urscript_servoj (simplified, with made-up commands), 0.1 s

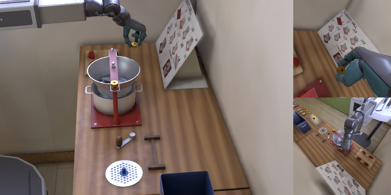R joints 4 91 147 17 -59 -29, 771 5 206, -1 0 -100, 94 35 -1, 20, tips 14 28 122, 23 61 122, 6 65 122, -7 29 64, -17 31 57. Torso joints 693. Base. Camera 461 -1678 1142, 17 80 -58, 98 -21 0
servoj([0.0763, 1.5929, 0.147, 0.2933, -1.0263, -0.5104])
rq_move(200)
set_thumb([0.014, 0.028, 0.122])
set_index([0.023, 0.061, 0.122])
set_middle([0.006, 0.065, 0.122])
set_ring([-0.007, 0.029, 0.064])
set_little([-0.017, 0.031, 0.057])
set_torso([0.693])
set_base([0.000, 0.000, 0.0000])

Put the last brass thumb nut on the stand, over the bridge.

servoj([0.0966, 1.6086, 0.146, 0.3933, -1.1087, -0.6963])
rq_move(240)
set_thumb([0.016, 0.040, 0.118])
set_index([0.022, 0.055, 0.122])
set_middle([0.006, 0.060, 0.120])
set_ring([-0.008, 0.029, 0.062])
set_little([-0.016, 0.031, 0.058])
set_base([0.000, 0.000, -0.0002])
